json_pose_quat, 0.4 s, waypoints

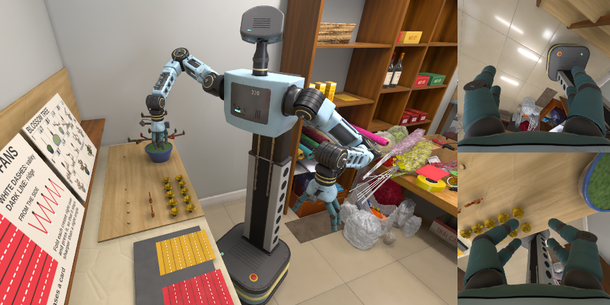R 291 -411 214, 0 0 -100, -76 -65 0, 44, tips 18 -30 131, 19 30 131, -19 30 131, -19 -30 131. L 260 397 216, 0 0 -100, 0 -100 0, 112, tips 19 66 131, 19 -66 131, -19 -66 131, -19 66 131. Base. Camera 897 556 751, -68 -57 -47, -65 76 2
{"right": {"position": [0.291, -0.411, 0.214], "rotation": [0.002, 0.909, -0.417, -0.001], "gripper": 0.044, "thumb": [0.018, -0.030, 0.131], "index": [0.019, 0.030, 0.131], "middle": [-0.019, 0.030, 0.131], "ring": [-0.019, -0.030, 0.131]}, "left": {"position": [0.260, 0.397, 0.216], "rotation": [0.000, 1.000, 0.000, -0.001], "gripper": 0.112, "thumb": [0.019, 0.066, 0.131], "index": [0.019, -0.066, 0.131], "middle": [-0.019, -0.066, 0.131], "ring": [-0.019, 0.066, 0.131]}, "base": [0.000, 0.000, 0.000]}

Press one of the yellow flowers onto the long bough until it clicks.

{"right": {"position": [0.320, -0.357, 0.076], "rotation": [0.001, 0.971, -0.239, 0.001], "middle": [-0.019, 0.030, 0.130]}, "left": {"position": [0.260, 0.397, 0.215]}}
